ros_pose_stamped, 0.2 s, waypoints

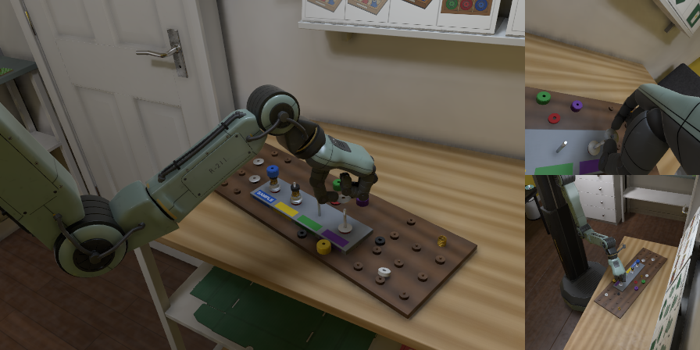R 636 -110 903, 0 1 -100, 89 -45 -1, 10, tips 23 35 130, 24 74 131, 8 54 78, -13 50 69. Base. Camera 142 -632 1473, 43 70 -57, 80 -58 -12
pose: {position: {x: 0.6357, y: -0.1096, z: 0.9035}, orientation: {x: -0.851, y: -0.525, z: -0.003, w: 0.005}}
gripper: {position: 0.0097}
thumb: {thumb_x: 0.0229, thumb_y: 0.0349, thumb_z: 0.1295}
index: {index_x: 0.0237, index_y: 0.0737, index_z: 0.1309}
middle: {middle_x: 0.0083, middle_y: 0.0537, middle_z: 0.0775}
ring: {ring_x: -0.0132, ring_y: 0.0504, ring_z: 0.0688}
base: {forward: 0.0000, left: 0.0000, turn_left: 0.000}

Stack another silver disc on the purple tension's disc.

pose: {position: {x: 0.6342, y: -0.1114, z: 0.9004}, orientation: {x: -0.854, y: -0.520, z: -0.002, w: -0.001}}
gripper: {position: 0.0000}
thumb: {thumb_x: 0.0231, thumb_y: 0.0388, thumb_z: 0.1278}
index: {index_x: 0.0241, index_y: 0.0690, index_z: 0.1285}
middle: {middle_x: 0.0083, middle_y: 0.0537, middle_z: 0.0774}
ring: {ring_x: -0.0132, ring_y: 0.0504, ring_z: 0.0687}
base: {forward: 0.0002, left: 0.0000, turn_left: 0.000}
